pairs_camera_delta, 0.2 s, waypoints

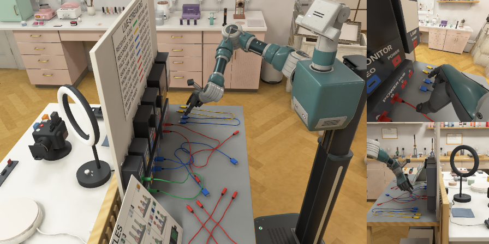R 20 -69 1556, -53 66 54, 9 -58 81, 54, tips 15 -1 124, 15 92 126, 7 43 74, -10 40 66, -22 39 59. Base. Camera 972, -3 -81 -58

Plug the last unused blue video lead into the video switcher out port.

position x=+24 y=-7 z=+5 rotation rx=+0.2 ry=-0.3 rz=+0.4 grip=-14 thumb thumb_x=+0 thumb_y=+13 thumb_z=+0 index index_x=+0 index_y=-7 index_z=-1 middle middle_x=+0 middle_y=+0 middle_z=+0 ring ring_x=+0 ring_y=+1 ring_z=+0 little little_x=+0 little_y=+0 little_z=+0 | base forward=+0 left=+0 turn_left=+0.0
